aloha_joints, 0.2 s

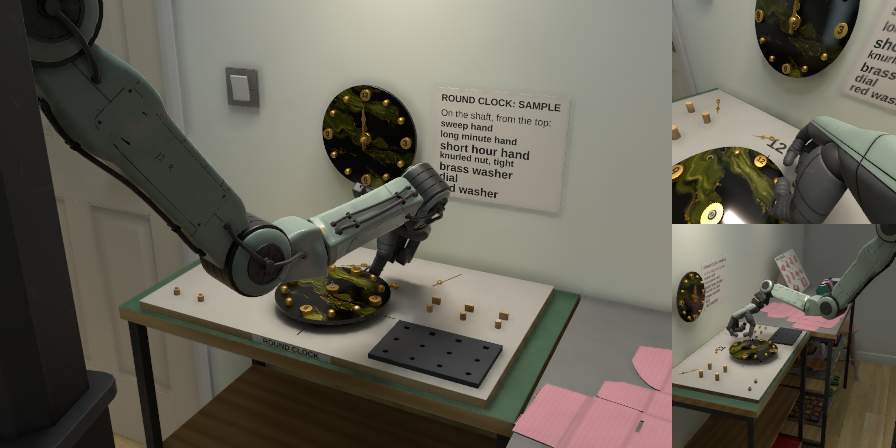R joints 37 28 69 36 -78 -26, 657 -246 915, 0 39 -92, 100 -8 -4, 9, tips 22 36 129, 24 77 131, 8 52 89, -13 48 80. Torso joints 741. Base. Camera -572 -467 1517, 90 22 -38, 23 -97 -2
[0.647, 0.493, 1.210, 0.621, -1.355, -0.450, 0.08, 0.022, 0.036, 0.129, 0.024, 0.077, 0.131, 0.008, 0.052, 0.089, -0.013, 0.048, 0.080, 0.741, 0.000, 0.000, 0.000]

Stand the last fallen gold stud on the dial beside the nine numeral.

[0.681, 0.602, 1.002, 0.717, -1.366, -0.640, 0.08, 0.022, 0.036, 0.129, 0.024, 0.076, 0.131, 0.008, 0.052, 0.089, -0.013, 0.048, 0.080, 0.741, 0.000, 0.000, 0.000]
